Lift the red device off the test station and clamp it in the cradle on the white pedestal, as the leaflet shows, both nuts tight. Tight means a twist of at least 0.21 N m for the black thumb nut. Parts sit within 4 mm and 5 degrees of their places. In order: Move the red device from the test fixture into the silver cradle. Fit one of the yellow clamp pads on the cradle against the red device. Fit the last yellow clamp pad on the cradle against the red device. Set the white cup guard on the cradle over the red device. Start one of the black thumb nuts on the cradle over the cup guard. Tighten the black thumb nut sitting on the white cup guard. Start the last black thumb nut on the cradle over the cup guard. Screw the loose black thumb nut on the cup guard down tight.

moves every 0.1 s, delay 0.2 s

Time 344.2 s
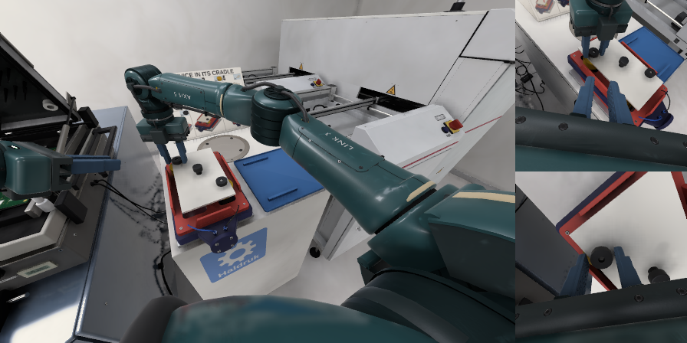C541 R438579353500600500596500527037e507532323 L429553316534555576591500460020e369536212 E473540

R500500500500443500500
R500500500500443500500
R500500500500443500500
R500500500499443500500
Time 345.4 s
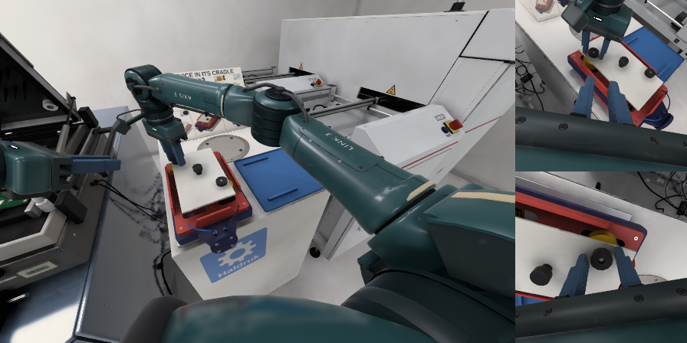C541 R438579352500600500407499536037e507533324 L429553316534555576591500460020e369536212 E473540

R500500500500443500500
R500500500500443500500
R500500500500443500500
R500500500500446500500
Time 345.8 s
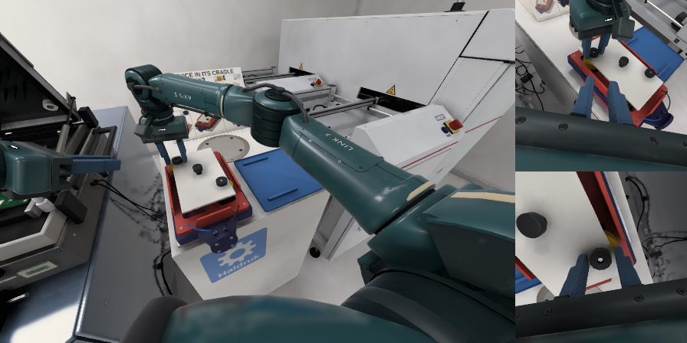C541 R438579352500600500406500465037e507533324 L429553316534555576591500460020e369536212 E473540

R500500500500466500500
R500500500500487500500
hold
hold
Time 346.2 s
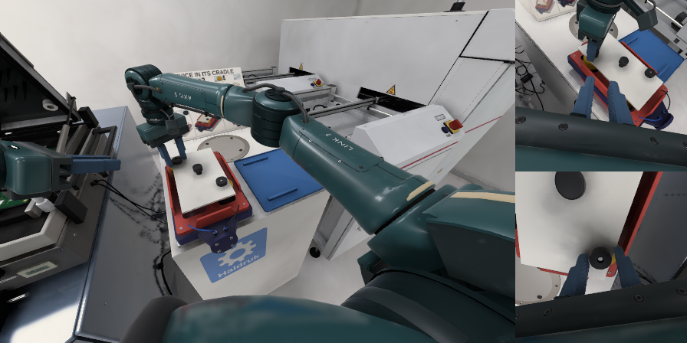C541 R438579353500600500444500417037e507533324 L429553316534555576591500460020e369536212 E473540

R500500500500523500463
R500500500500546500500
R500500500500557500500
R499500499500557500500
